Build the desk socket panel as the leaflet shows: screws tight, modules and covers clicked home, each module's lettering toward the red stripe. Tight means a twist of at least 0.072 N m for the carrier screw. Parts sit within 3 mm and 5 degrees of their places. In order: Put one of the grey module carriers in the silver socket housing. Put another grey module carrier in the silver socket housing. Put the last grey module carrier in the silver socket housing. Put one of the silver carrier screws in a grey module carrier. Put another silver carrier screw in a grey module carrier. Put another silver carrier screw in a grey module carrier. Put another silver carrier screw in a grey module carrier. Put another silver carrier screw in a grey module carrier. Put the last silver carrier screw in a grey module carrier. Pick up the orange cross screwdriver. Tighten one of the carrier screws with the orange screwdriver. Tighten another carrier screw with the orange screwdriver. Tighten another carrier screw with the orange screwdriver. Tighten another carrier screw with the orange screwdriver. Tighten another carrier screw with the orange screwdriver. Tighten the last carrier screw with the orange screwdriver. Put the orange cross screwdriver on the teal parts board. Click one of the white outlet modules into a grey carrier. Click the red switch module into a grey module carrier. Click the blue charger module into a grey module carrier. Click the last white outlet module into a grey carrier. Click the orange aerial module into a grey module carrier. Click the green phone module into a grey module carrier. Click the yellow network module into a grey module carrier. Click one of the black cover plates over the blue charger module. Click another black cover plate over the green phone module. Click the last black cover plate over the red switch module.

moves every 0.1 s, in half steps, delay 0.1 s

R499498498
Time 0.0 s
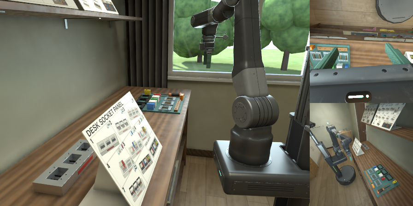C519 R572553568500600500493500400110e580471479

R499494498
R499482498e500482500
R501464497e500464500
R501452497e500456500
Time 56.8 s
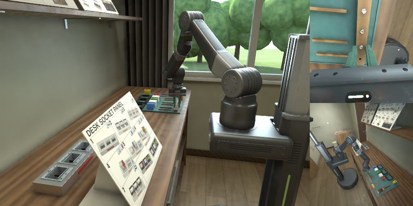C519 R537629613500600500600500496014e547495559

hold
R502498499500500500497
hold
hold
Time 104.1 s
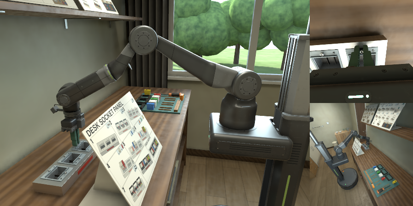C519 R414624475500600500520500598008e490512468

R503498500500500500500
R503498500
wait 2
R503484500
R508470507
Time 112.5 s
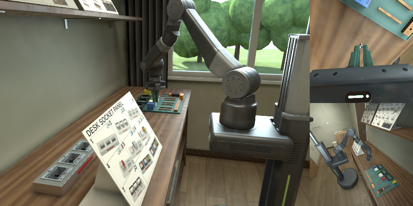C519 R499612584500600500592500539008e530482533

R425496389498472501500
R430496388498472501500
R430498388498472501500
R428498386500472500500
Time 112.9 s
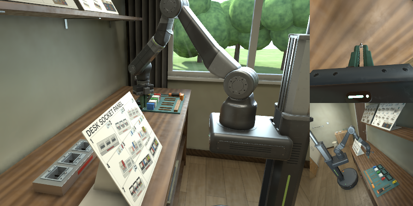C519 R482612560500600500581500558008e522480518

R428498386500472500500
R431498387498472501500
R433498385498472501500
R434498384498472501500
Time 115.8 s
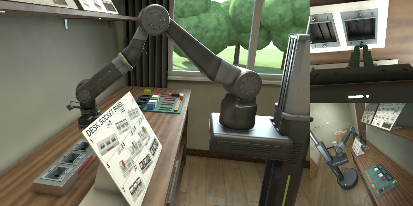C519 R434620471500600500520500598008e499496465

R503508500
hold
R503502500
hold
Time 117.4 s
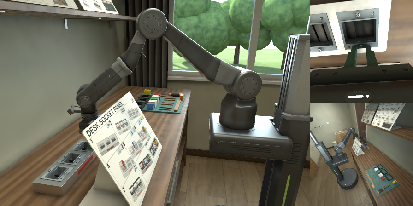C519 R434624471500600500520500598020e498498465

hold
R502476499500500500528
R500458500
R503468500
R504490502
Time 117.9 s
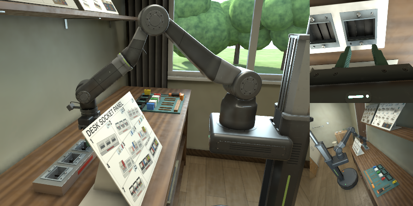C519 R434618471500600500520500598048e500495465

R501498502
hold
B500499500
B500490500
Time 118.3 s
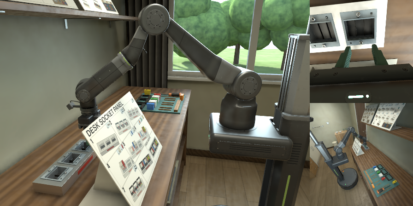C519 R434618471501600500520500598048e500495466

B499476500
R504498505498500501500 B498462500
R505496506 B498457500
B499462500
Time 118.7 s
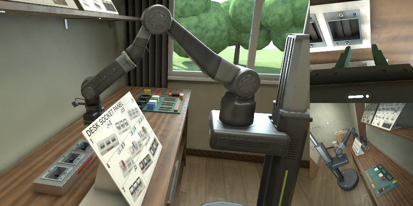C519 R437618483500600500520500598048e503495475

B500477500
hold
R500500493
hold
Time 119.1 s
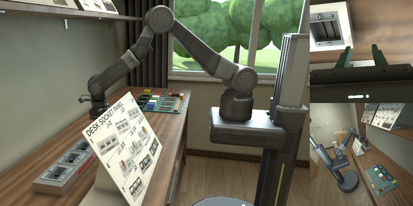C519 R439618491500600500520500598048e505495485

hold
hold
hold
hold
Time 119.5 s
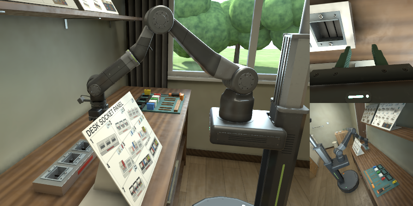C519 R439618491500600500520500598048e505495485

R511498517500508500500
R522498539500518500500
R539498568500530500500
R553498593500542500500
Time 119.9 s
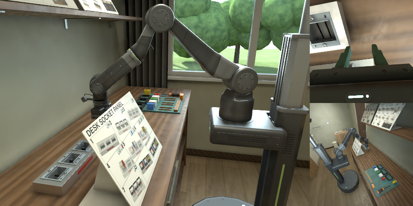C519 R442618496500600500530500596048e506493487

R560496608500548500500
R563498613500552500500
R564498614500552500500
R564498614500552500500
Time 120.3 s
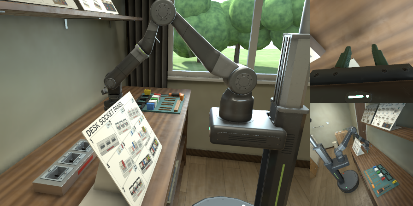C519 R455618520500600499563500578048e509487500

R563496613500552500500
R563498613502552499500
R564498614502552499500
R563498613502552499500
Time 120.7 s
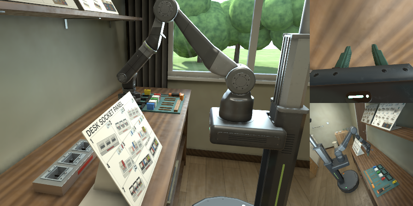C519 R468618545500600499588500547048e514484516

R563498613500552500500
R563498613500552500500
R563498613502552499500
R563498613502552499500
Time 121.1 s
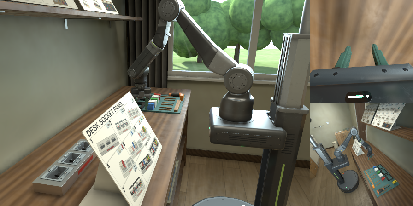C519 R482617570500600499600500509048e520483532

R563498613502552499500
R562498611502552499500
R562496611502552499500
R562496611503552500500
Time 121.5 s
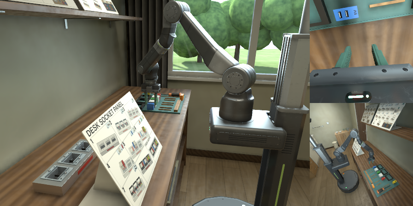C519 R497617599500600499593500464048e530485552

R564498610500552500500
R562498611500552500500
R563496613502552499500
R564496610502552499500
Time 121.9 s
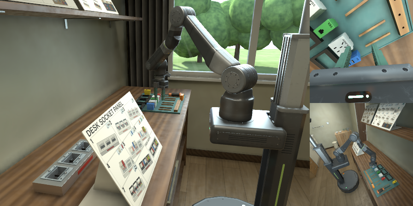C519 R509617621500600499575500434048e536489563

R562498611502552499500
R562498611502552499500
R562498611500552500500
R564496610501552502500
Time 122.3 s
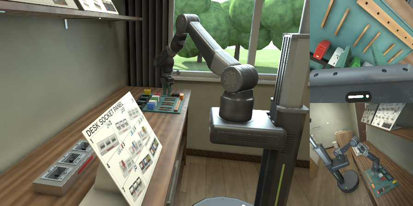C519 R523617646500600499543499410048e544498577

R564498610503552500500
R562498611502552499500
R562500611500556500500
R560506605500556500500
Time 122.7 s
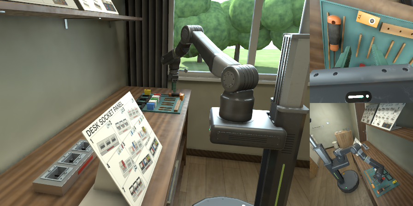C519 R537617671500600499504499400048e553512590

R545518579502538499500
R528526549503518500500
R511516522
hold
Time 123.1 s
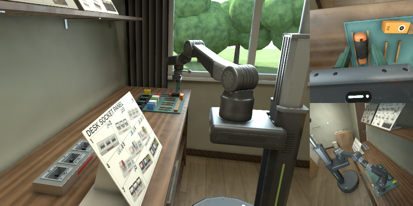C519 R545621686500600499479499402048e559532599

hold
hold
R502498499
hold
R500510497
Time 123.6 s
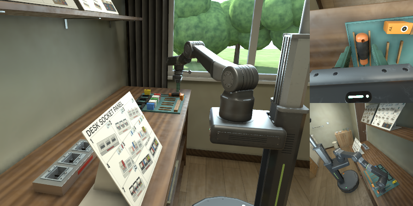C519 R545621687500600500479500402048e559533599

R500530493500502500500
R500542493
R499540496
R500528497
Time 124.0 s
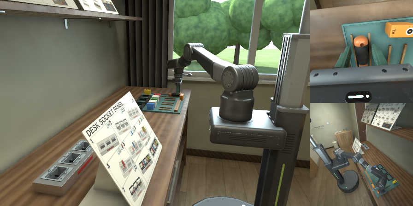C519 R545628686500600500479499402048e558537600

hold
hold
R502496499
hold
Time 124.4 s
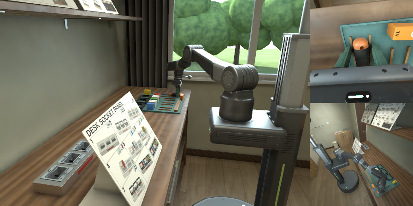C519 R545631686500600500479500402048e558539600

hold
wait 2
R501498494
hold
R501496494
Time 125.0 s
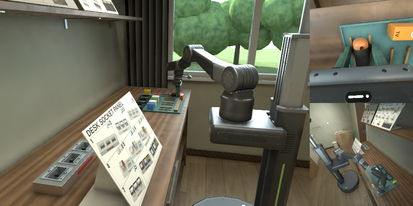C519 R545631686500600500479499402048e558539600

hold
hold
R502498499500500500497
hold
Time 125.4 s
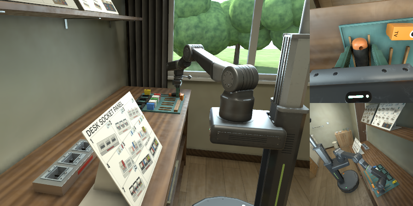C519 R545631686500600500479500402048e558538600

hold
R500498497500500500497
hold
R500498497502500499497
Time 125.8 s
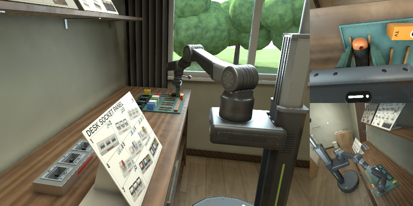C519 R545631686500600499479499402042e558539600

hold
R502496499500500500497
R503498498
R502498496501500502497
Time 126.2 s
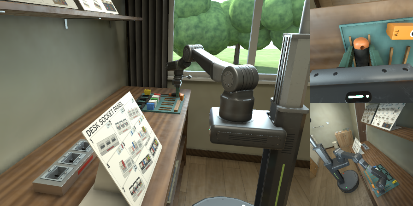C519 R545631686500600500479500402036e558539600

hold
R502498499500500500497
hold
hold
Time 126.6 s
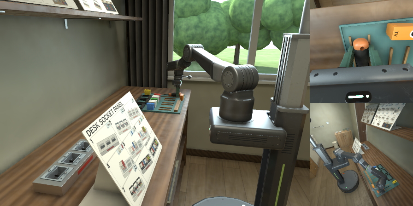C519 R545631686500600500479500402033e558538600

R500496497
R500476497
R500448497
R502416496
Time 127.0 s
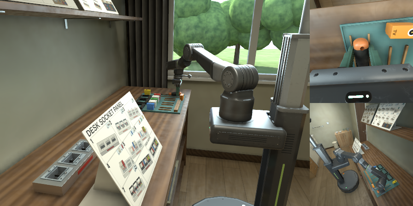C519 R545628686500600500479500402033e558537600

R500396493
R484390472502494499500
R466400445502484496500
R445436418504476495500
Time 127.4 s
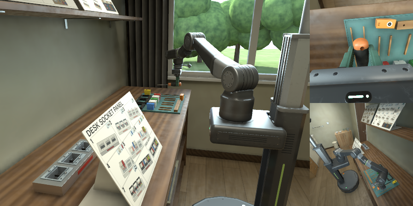C519 R542607682501600501482501402033e558521596

R432476398504472495500
R426494390504470495500
R428496392505468494500
R428498392504468492500
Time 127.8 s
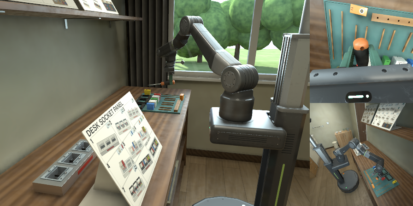C519 R527601660505600505504504400033e550500581

R426498390504468492500
R425496391504470495500
R428496392504470495500
R428496392504468495500
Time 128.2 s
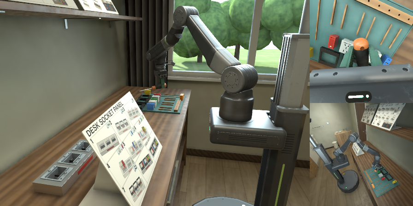C519 R511601636509599510528507404033e541489566

R426498390504468495500
R426498393505470494500
R426496393505470494500
R426498390502470493500
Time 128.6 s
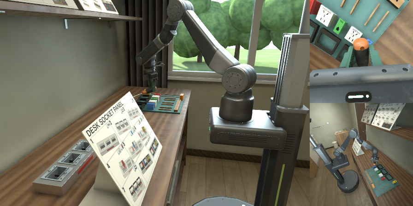C519 R494601613511598516550508414033e532483551

R428498392502470493500
R426498393504468495500
R425496391504468495500
R425496391504470495500
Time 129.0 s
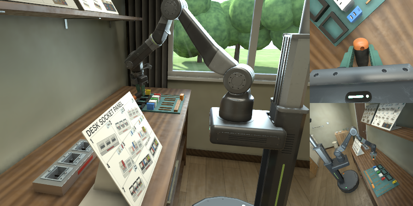C519 R478601589512597522570507429033e524481536

R426498393504470495500
R426498393505468494500
R426498393505468494500
R426498393502470493500
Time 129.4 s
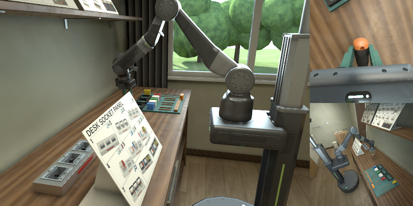C519 R461601566511595528585506448033e516482520

R426498393502470493500
R426498393504470495500
R427498395505470494500
R440498405517476492500
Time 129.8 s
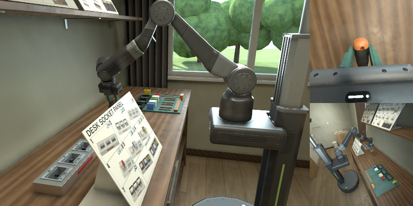C519 R444601542509594533595502469033e509488506

R455500418528482491500
R472500433542490488500
R484498447547498489500
R493494458529500495500
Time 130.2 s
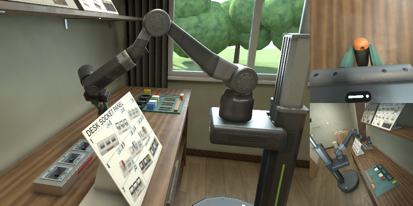C519 R435601525512581557598499480033e503497490

R495488466503500500500
R496478468481500505500
R495472464470500507500
R494468459468500507500
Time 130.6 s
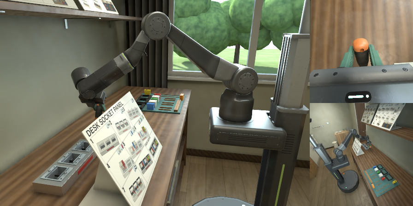C519 R433598516511582556598500480033e502500483

R493472458468500507500
R492476453466500508500
R492476453465500507500
R492480450466500505500
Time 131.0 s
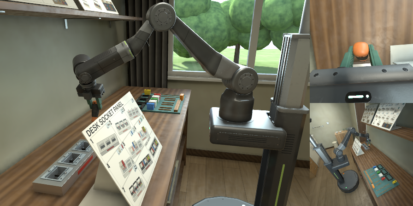C519 R431592506507594535598500480032e507492484

R491482449465500507500
R492486446465500507497
R491488449468500507500
R494492459476500505500
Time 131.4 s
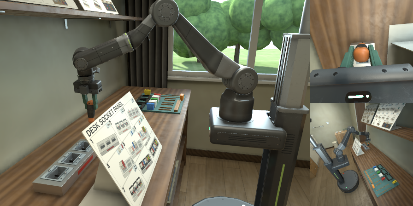C519 R429589495502599510598500480032e510488486

R495494474485500504500
R497496482491500502500
R499498488
R502498493
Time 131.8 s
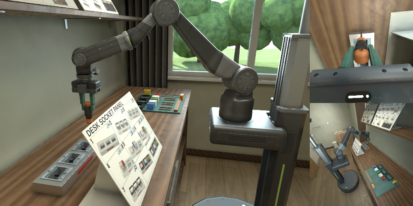C519 R427588489500600501598500480032e510488486

hold
hold
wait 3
R502498503
hold
